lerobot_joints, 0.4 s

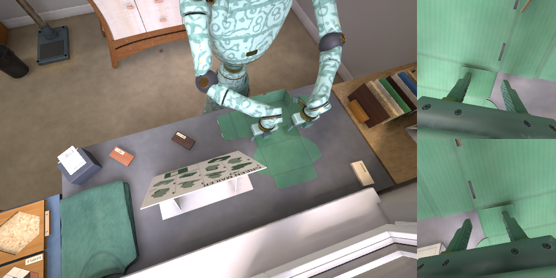R joints 50 12 -60 68 77 -105 84, 501 -93 22, 1 0 -100, 10 99 1, 60. L joints 56 12 -66 62 81 -99 68, 518 104 22, 0 -1 -100, 10 100 -1, 59. Torso joints 392. Base. Camera 739 -452 872, -34 14 -93, 36 93 0
{"right_j1.pos": 50.1, "right_j2.pos": 11.9, "right_j3.pos": -59.8, "right_j4.pos": 67.6, "right_j5.pos": 76.6, "right_j6.pos": -105.1, "right_j7.pos": 83.9, "right_grip.pos": 55, "left_j1.pos": 55.5, "left_j2.pos": 12.5, "left_j3.pos": -66.0, "left_j4.pos": 61.6, "left_j5.pos": 81.3, "left_j6.pos": -99.4, "left_j7.pos": 68.2, "left_grip.pos": 54, "t1.pos": 391.7, "forward.pos": 0.0, "left.pos": 0.0, "turn_left.pos": 0.0}

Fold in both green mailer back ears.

{"right_j1.pos": 54.3, "right_j2.pos": 14.7, "right_j3.pos": -58.3, "right_j4.pos": 77.8, "right_j5.pos": 87.7, "right_j6.pos": -118.9, "right_j7.pos": 94.4, "right_grip.pos": 82, "left_j1.pos": 59.8, "left_j2.pos": 15.9, "left_j3.pos": -65.1, "left_j4.pos": 72.6, "left_j5.pos": 90.8, "left_j6.pos": -112.1, "left_j7.pos": 78.6, "left_grip.pos": 90, "t1.pos": 391.6, "forward.pos": 0.0, "left.pos": 0.1, "turn_left.pos": 0.0}
